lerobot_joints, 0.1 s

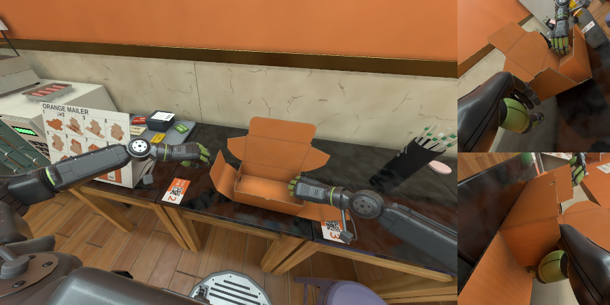R joints 50 62 -73 109 92 -24 -71, 473 -157 19, 56 16 -81, -2 98 18, 0, tips 15 39 124, 21 52 124, 4 52 125, -13 52 122, -30 53 110. L joints 44 73 -57 110 127 -31 -72, 456 205 102, 34 -37 -86, -28 84 -47, 12, tips 15 -33 125, 21 -60 125, 4 -61 125, -13 -61 122, -28 -62 109. Torso joints 337. Base. Camera 99 20 549, 70 17 -70, 23 -97 0
{"right_j1.pos": 50.0, "right_j2.pos": 61.9, "right_j3.pos": -73.0, "right_j4.pos": 109.4, "right_j5.pos": 92.0, "right_j6.pos": -23.6, "right_j7.pos": -71.0, "right_grip.pos": 0, "right_thumb_x.pos": 14.7, "right_thumb_y.pos": 39.0, "right_thumb_z.pos": 123.8, "right_index_x.pos": 20.9, "right_index_y.pos": 51.6, "right_index_z.pos": 124.4, "right_middle_x.pos": 3.8, "right_middle_y.pos": 51.9, "right_middle_z.pos": 125.3, "right_ring_x.pos": -13.4, "right_ring_y.pos": 51.8, "right_ring_z.pos": 122.3, "right_little_x.pos": -29.7, "right_little_y.pos": 53.4, "right_little_z.pos": 110.2, "left_j1.pos": 44.0, "left_j2.pos": 72.9, "left_j3.pos": -57.0, "left_j4.pos": 110.2, "left_j5.pos": 127.1, "left_j6.pos": -31.0, "left_j7.pos": -71.6, "left_grip.pos": 13, "left_thumb_x.pos": 15.2, "left_thumb_y.pos": -32.9, "left_thumb_z.pos": 124.6, "left_index_x.pos": 21.1, "left_index_y.pos": -59.7, "left_index_z.pos": 124.9, "left_middle_x.pos": 3.8, "left_middle_y.pos": -60.6, "left_middle_z.pos": 125.4, "left_ring_x.pos": -12.6, "left_ring_y.pos": -60.9, "left_ring_z.pos": 121.8, "left_little_x.pos": -27.7, "left_little_y.pos": -62.5, "left_little_z.pos": 109.1, "t1.pos": 336.6, "forward.pos": 0.0, "left.pos": 0.0, "turn_left.pos": 0.0}

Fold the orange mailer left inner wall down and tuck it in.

{"right_j1.pos": 48.6, "right_j2.pos": 61.7, "right_j3.pos": -73.5, "right_j4.pos": 108.8, "right_j5.pos": 91.4, "right_j6.pos": -21.8, "right_j7.pos": -72.1, "right_grip.pos": 0, "right_thumb_x.pos": 18.3, "right_thumb_y.pos": 56.9, "right_thumb_z.pos": 116.8, "right_index_x.pos": 20.3, "right_index_y.pos": 42.9, "right_index_z.pos": 120.9, "right_middle_x.pos": 4.9, "right_middle_y.pos": 47.3, "right_middle_z.pos": 123.0, "right_ring_x.pos": -12.4, "right_ring_y.pos": 47.4, "right_ring_z.pos": 120.1, "right_little_x.pos": -26.8, "right_little_y.pos": 48.9, "right_little_z.pos": 108.5, "left_j1.pos": 42.9, "left_j2.pos": 71.6, "left_j3.pos": -56.2, "left_j4.pos": 108.9, "left_j5.pos": 128.8, "left_j6.pos": -32.2, "left_j7.pos": -74.1, "left_grip.pos": 13, "left_thumb_x.pos": 15.4, "left_thumb_y.pos": -32.9, "left_thumb_z.pos": 124.6, "left_index_x.pos": 21.1, "left_index_y.pos": -60.4, "left_index_z.pos": 125.1, "left_middle_x.pos": 3.8, "left_middle_y.pos": -59.9, "left_middle_z.pos": 125.2, "left_ring_x.pos": -12.6, "left_ring_y.pos": -61.3, "left_ring_z.pos": 121.9, "left_little_x.pos": -27.6, "left_little_y.pos": -62.5, "left_little_z.pos": 109.1, "t1.pos": 336.3, "forward.pos": 0.0, "left.pos": 0.2, "turn_left.pos": 0.0}
